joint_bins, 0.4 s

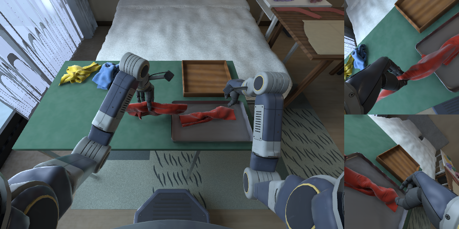R joints 29 25 -22 102 18 -90 -8, 496 -245 932, 0 0 -100, 99 14 0, 15, tips 15 26 125, 15 68 125, 7 44 74, -10 40 66, -21 39 60. L joints 9 40 -35 87 17 -107 28, 473 94 918, -37 0 -93, -93 0 37, 0, tips 15 -35 126, 23 -51 126, 4 -50 125, -13 -48 122, -28 -49 109. Torso joints 600. Base. Head 0 57. Camera 72 -1 1452, 56 0 -83, 0 -100 0

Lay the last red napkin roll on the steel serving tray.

128 128 128 128 128 128 128 99 127 114 130 129 143 130 126 132 149 127 127 143 129 126 134 128 128 128 128 128 128 128 0 128 128 128 128 128 128 128 128 128 128 128 128 128 128 128 128 128 128 128 128 128
